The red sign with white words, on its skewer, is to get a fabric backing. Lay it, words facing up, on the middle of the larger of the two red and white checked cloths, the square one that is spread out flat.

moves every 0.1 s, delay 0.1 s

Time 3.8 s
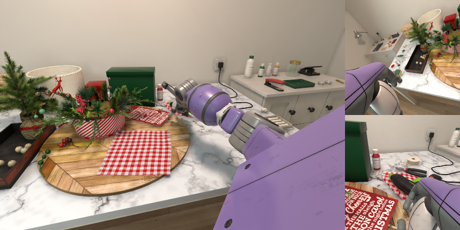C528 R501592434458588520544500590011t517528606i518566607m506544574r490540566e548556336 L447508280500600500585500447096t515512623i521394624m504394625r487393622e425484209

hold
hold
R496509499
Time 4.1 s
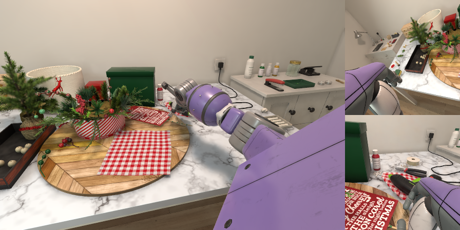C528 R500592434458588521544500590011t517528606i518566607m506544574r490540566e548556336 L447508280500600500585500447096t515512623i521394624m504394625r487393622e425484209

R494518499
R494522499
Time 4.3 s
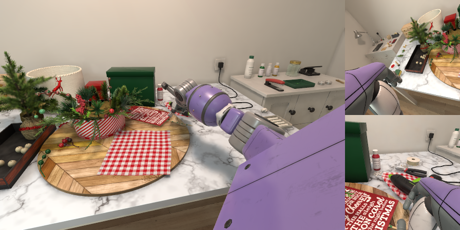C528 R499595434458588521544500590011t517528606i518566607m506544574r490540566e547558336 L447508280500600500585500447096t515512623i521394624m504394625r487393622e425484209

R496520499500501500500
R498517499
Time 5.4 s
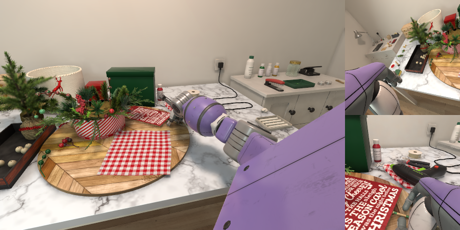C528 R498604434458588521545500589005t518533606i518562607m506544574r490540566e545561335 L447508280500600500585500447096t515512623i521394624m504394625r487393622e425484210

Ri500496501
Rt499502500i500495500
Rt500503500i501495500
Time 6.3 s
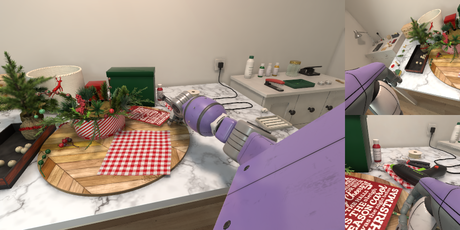C528 R498604434458588521545500589000t518537606i519552608m506543574r490540566e545561335 L447508280500600500585500447096t515512623i521394624m504394625r487393622e425484210

R500502500t500503498i501496498m500500498r500500498
R502499499501500503500t500504499m500500497
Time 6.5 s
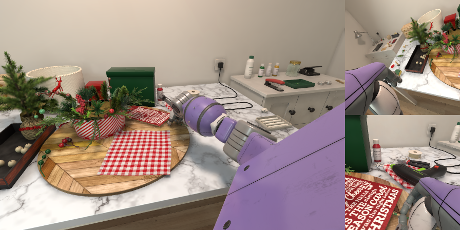C528 R498604434458588521545500589000t518537605i519552607m506543574r490540566e545561335 L447508280500600500585500447096t515512623i521394624m504394625r487393622e425484209

R504495498502500506500i501496498r500500498
R507490497504500508500t500506498i501495497m500500498r500501498
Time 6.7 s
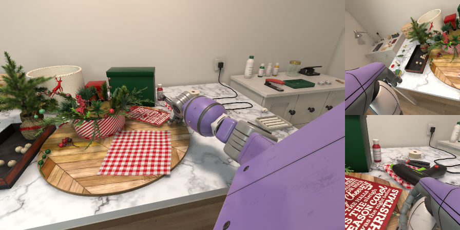C528 R498604434457587522545500589000t518537606i520551608m506544572r490540564e546561335 L447508280500600500585500447096t515512623i521394624m504394625r487393622e425484209

R508488496505500510500t500506497i501494496m500500498r500501498
R508488496505500510500t500507496i500493496m500500497r500501498
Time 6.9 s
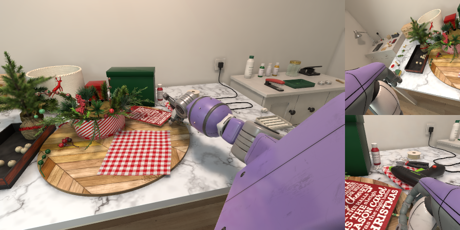C528 R500602433452584524545500589000t518537606i520551608m506544571r490540563e551561334 L447508280500600500585500447096t515512623i521394624m504394625r487393622e425484209

R507488496504500510500t501508496i500492496r500500498
R504492497503500506500t502509495i501492495m500500498r500500498
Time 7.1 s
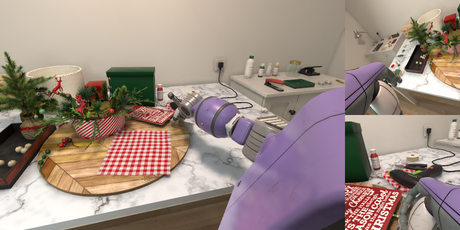C528 R501599432446579528545500589000t517537607i520551608m506544569r490541561e556560333 L447508280500600500585500447096t515512623i521394624m504394625r487393622e425484209

Rt502510494i501491494
Rt501510495
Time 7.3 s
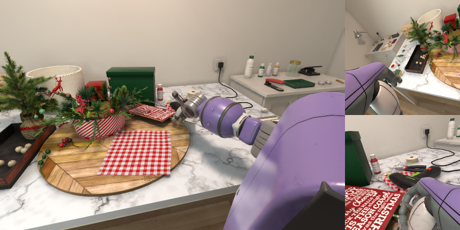C528 R502597432442576529545500589000t517539606i522548607m506544568r490541560e560559332 L447508280500600500585500447096t515512623i521394624m504394625r487393622e425484209

Ri499494496
Rt502510495i500493495
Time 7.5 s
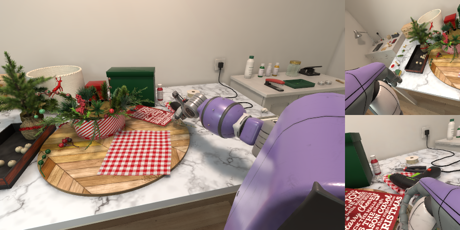C528 R502597432442576530545500589000t517539605i521548606m506544568r490541560e560559332 L447508280500600500585500447096t515512623i521394624m504394625r487393622e425484209

Rt503511494i501492494
Rt503509495i501494495r500500501
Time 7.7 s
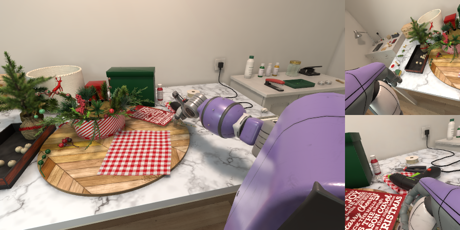C528 R502597432442576530545500589000t516540605i520549607m506544568r490541560e560559332 L447508280500600500585500447096t515512623i521394624m504394625r487393622e425484209

Rt502501499i500502499m500500502r500499503
Rt501492501i498513501m500498504r500499505
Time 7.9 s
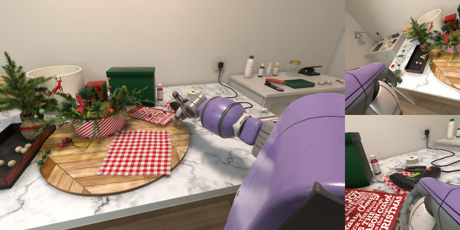C528 R502597432442576530545500589000t516540605i520550607m506544568r490541560e560559332 L447508280500600500585500447096t515512623i521394624m504394625r487393622e425484209

Rt501488502i498516501m500498504r500499505
Rt500489502m500499503
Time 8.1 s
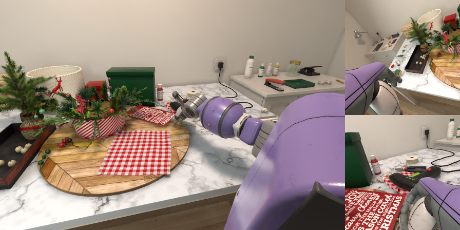C528 R502597432442576530545500589000t517536606i519557607m506542570r490540563e560559332 L447508280500600500585500447096t515512623i521394624m504394625r487393622e425484209

Rt500494500r500500502
Rm500502503
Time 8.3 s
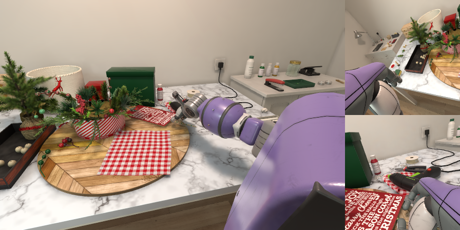C528 R502597432442576530545500589010t517529607i518565608m506542572r490540565e560559332 L447508280500600500585500447096t515512623i521394624m504394625r487393622e425484209

hold
hold
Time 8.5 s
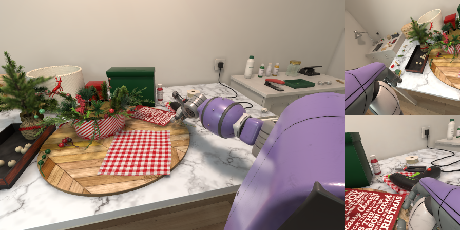C528 R502597432442576530545500589012t517528606i518566608m506543574r490540566e560559332 L447508280500600500585500447096t515512623i521394624m504394625r487393622e425484209

hold
R501502502497501495500
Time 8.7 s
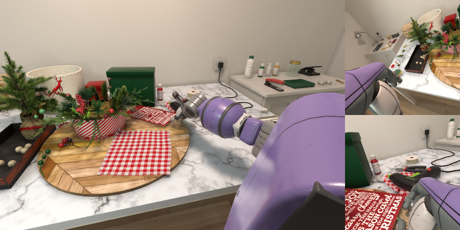C528 R502597432442576530545500589012t517528606i518566608m506544575r490540566e560559332 L447508280500600500585500447096t515512623i521394624m504394625r487393622e425484209

R502504503494502489500
R502507503493503487500
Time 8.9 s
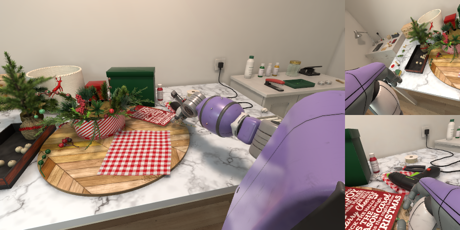C528 R502597432446579528546500589012t517528606i518566608m506544575r490540566e558559332 L447508280500600500585500447096t515512623i521394624m504394625r487393622e425484209

R501511502493503488500
R500514501496501493500
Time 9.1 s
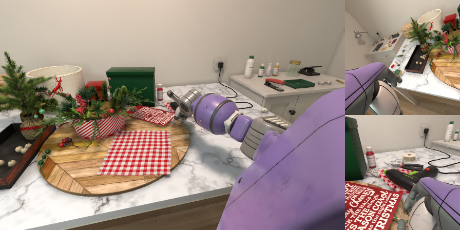C528 R503600433455586524548501588012t517528606i518566608m506544575r490540566e554559334 L447508280500600500585500447096t515512623i521394624m504394625r487393622e425484209

R500514500499500497500
R500508500
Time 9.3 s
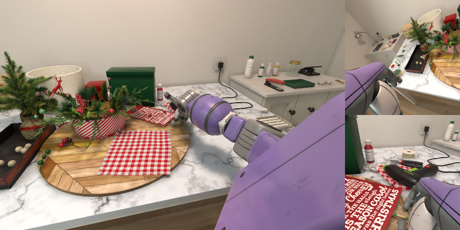C528 R504603433458588522548501588012t517528606i518566608m506544575r490540566e550560334 L447508280500600500585500447096t515512623i521394624m504394625r487393622e425484209

R500503500
hold
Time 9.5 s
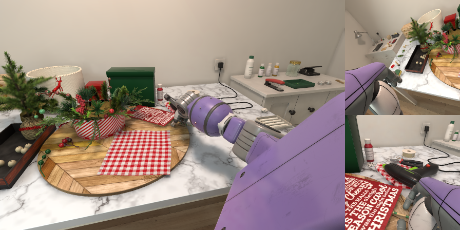C528 R504604433459588523548500587012t517528606i518566607m506544575r490540566e550560335 L447508280500600500585500447096t515512623i521394624m504394625r487393622e425484210

Rt500500501
Rt500502501i500498501
Rt500505501i500496501
Ri500495500
Ri500495500
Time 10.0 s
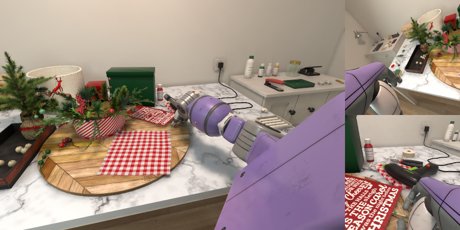C528 R504604433459588523548500587010t518529606i518565608m506544575r490540566e550560335 L447508280500600500585500447096t515512623i521394624m504394625r487393622e425484210

Ri500495500
Ri500495500
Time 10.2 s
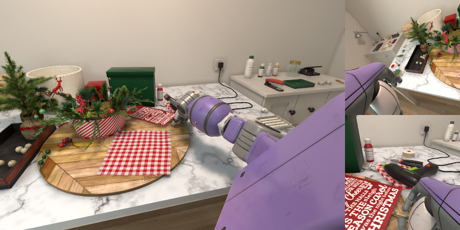C528 R504604433459588523548500587005t518532607i518561608m506544575r490540566e550560335 L447508280500600500585500447096t515512623i521394624m504394625r487393622e425484210

Rt499502500i500495500
Rt499503500i500495500
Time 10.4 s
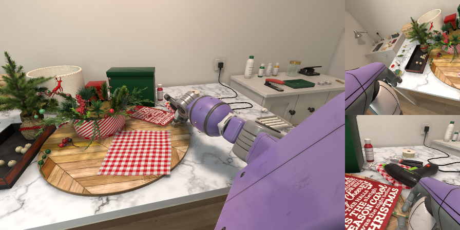C528 R504604433459588523548500587004t518533607i518559608m506544575r490540566e550560335 L447508280500600500585500447096t515512623i521394624m504394625r487393622e425484210

Rt499504500i500495500
Ri500495500
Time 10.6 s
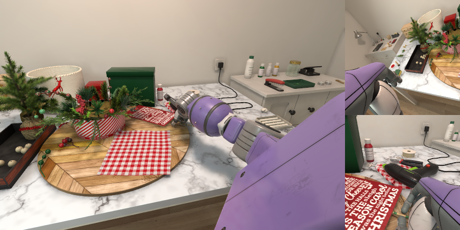C528 R504604433459588523548500587001t518534607i519556608m506544575r490540566e550560335 L447508280500600500585500447096t515512623i521394624m504394625r487393622e425484210

Rt499503500
Rt499503500i500498500
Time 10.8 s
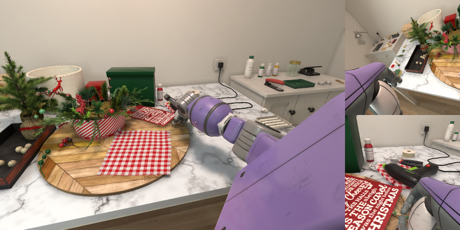C528 R504604433459588523548500587000t518536606i519553608m506544575r490540566e550560335 L447508280500600500585500447096t515512623i521394624m504394625r487393622e425484210

Rt500503498i501496498m500500499
Rt501511493i503488492m500500497r500500497
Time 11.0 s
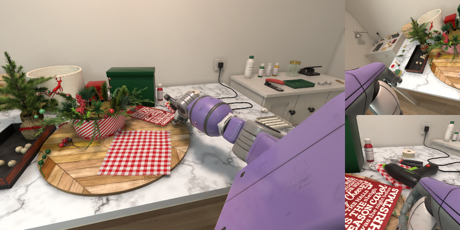C528 R504604433459588523548500587000t518537606i519552608m506544575r490540566e550560335 L447508280500600500585500447096t515512623i521394624m504394625r487393622e425484210

Rt502517488i504483487
Rm500500497r500500497
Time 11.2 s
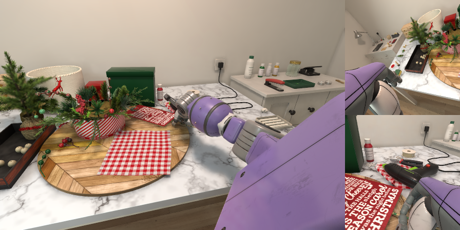C528 R504604433459588523548500587000t518537606i519551607m507544573r490540565e550560334 L447508280500600500585500447096t515512623i521394624m504394625r487393622e425484209

R500502499t502519488i504482487m500500497r500500497
R502499499501500503500t502520487i504481486m500500497r500500497
